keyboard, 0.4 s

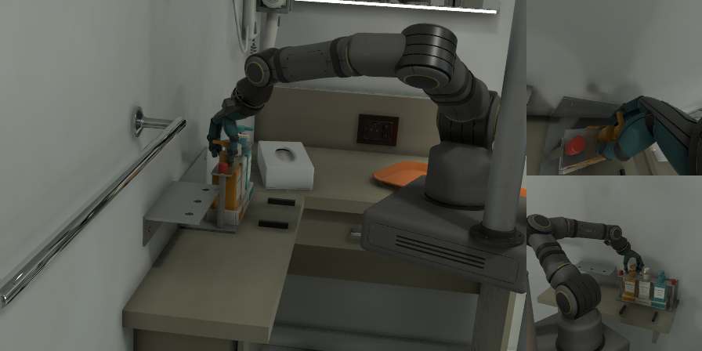R -56 429 1474, 0 100 -1, -61 1 79, 35, tips 13 15 105, 18 63 106, 3 62 106. Base. Camera 571, 2 30 95, 100 -5 0

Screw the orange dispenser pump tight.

> d2 f2 w1 q45 l1 z17 thumb 0 -4 0 index 0 4 0 middle 0 4 0
